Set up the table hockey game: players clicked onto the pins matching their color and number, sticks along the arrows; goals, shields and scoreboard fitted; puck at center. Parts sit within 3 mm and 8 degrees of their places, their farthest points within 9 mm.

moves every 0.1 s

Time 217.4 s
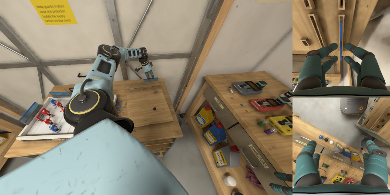C550 R593578236500600500440500580112t519434631i519566631m481566631r481434631e585505162 L510629418534594506482501598016t519516631i519484631m481484631r481516631e459553348 E553550

L500499499501500500500
hold
hold
L500508498
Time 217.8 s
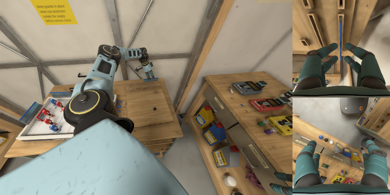C550 R593578236500600500440500580112t519434631i519566631m481566631r481434631e586505162 L510630418534594506482500598016t519516631i519484631m481484631r481516631e460553348 E553550

L500516497501500500500
L500519497
L500516498
hold
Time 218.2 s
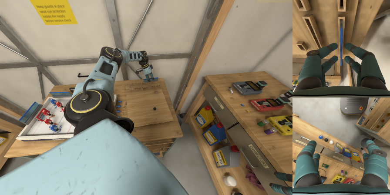C550 R593578236500600500440500580112t519434631i519566631m481566631r481434631e585505162 L510635417534594507482499598016t519516631i519484631m481484631r481516631e461556348 E553550

L500503499
hold
hold
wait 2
Lt500495500i500504500m500505500r500495500
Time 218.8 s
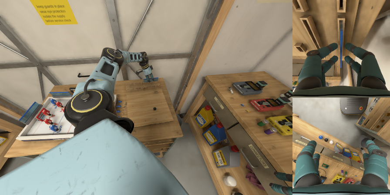C550 R593578236500600500440500580112t519434631i519566631m481566631r481434631e585505162 L510636418534594507482499598015t519516631i519484631m481484631r481516631e462557349 E553550

hold
Lt500495500i500504500m500505500
Lt500495500i500505500m500505500r500495500
Lt500495500m500505500r500495500
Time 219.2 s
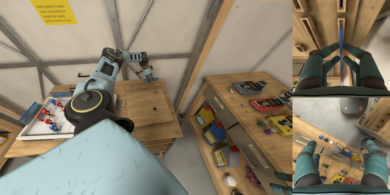C550 R593578236500600500440500580112t519434631i519566631m481566631r481434631e585505162 L510636418534594507482499598004t519510631i519489631m481490631r481511631e462556349 E553550

Lt500495500i500505500m500505500r500495500
L500497498t499500500i500505500m500503500r500495500
L500487498t500495498i500507497m500508497r500494497
L499476498500501500500t500486493i500520489m500522488r500480489
